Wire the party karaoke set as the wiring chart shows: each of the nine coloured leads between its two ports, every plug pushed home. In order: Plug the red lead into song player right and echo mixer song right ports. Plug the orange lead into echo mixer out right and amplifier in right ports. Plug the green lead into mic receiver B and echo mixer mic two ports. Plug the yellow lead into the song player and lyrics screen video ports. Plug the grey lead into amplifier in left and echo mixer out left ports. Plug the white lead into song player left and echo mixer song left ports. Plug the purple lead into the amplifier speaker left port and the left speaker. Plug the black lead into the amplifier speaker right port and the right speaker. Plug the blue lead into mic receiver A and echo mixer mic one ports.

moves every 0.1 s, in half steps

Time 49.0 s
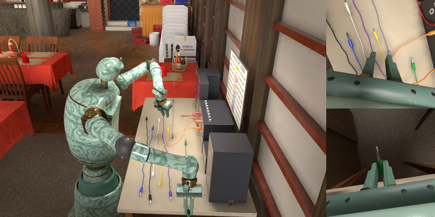C526 R531740484500593463400500500013e461668506 L504715673520593531584500446023e479641724

hold
R500498500
B500499500
B500491501
B500479502
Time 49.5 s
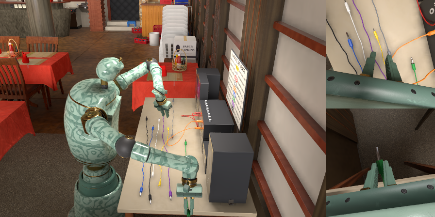C526 R531740484500593462400500500013e462668505 L504716673520593531585500447023e479641722

B499467502
B499460502
B499460502
B499468502
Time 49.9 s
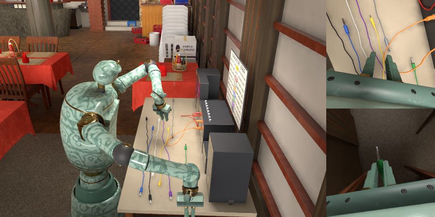C526 R531741468500593463400500500013e461668491 L503715657520593532585500447023e477641708

B499481501
hold
hold
hold
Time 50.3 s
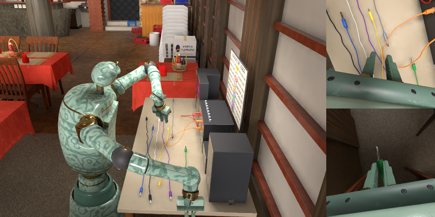C526 R531740465500593463400500499013e461668486 L503716654519593531585500447023e477641703

hold
hold
hold
L502498500
